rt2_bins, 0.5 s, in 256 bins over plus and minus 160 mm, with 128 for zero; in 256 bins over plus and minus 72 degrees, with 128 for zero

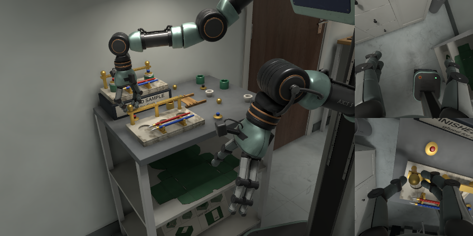R 633 -294 104, 0 0 -100, -75 -66 0, 29, tips 0 -23 146, 12 22 146, -12 22 146. L 431 241 141, 42 0 -91, 0 -100 0, 126, tips 0 75 145, 12 -74 147, -12 -74 147. Base. Camera 584 670 534, -12 -88 -46, -98 16 -6

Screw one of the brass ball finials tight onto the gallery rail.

0 126 128 128 129 128 234 197 128 128 128 128 128 128 128 128 128 128 128 128 128 128 128 0 128 128 128 128 128 128 128 128 128 128 128 128
